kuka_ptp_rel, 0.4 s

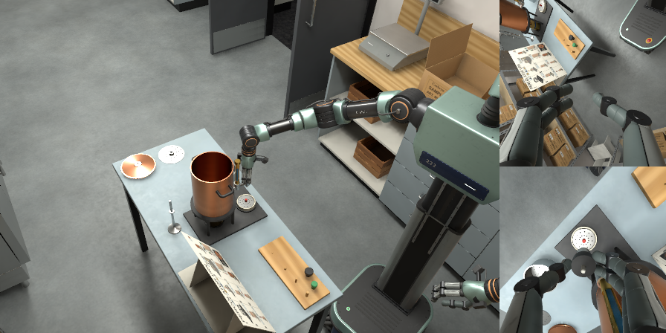R joints 7 56 54 58 -77 -69, 372 -677 983, 0 0 -100, 78 63 0, 29, tips 0 -24 145, 12 22 146, -12 23 147. L joints 5 36 131 69 -97 -23, 419 193 1208, 22 -53 -82, -42 70 -57, 28, tips 0 23 145, 12 -22 147, -12 -22 146. Torso joints 932. Base. Camera 1246 203 2363, -49 -48 -73, -73 68 3

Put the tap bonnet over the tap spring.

R: PTP_REL {A1 -0.02, A2 0.13, A3 -0.17, A4 0.56, A5 -0.05, A6 -36.91}
R: GRIP(39.2)
R: SET_thumb({thumb_x 0.0, thumb_y -5.5, thumb_z 0.6})
R: SET_index({index_x 0.0, index_y 6.6, index_z 0.4})
R: SET_middle({middle_x 0.0, middle_y 5.9, middle_z 0.5})
L: PTP_REL {A1 -0.12, A2 0.29, A3 0.10, A4 0.17, A5 0.25, A6 0.08}
L: GRIP(28.8)
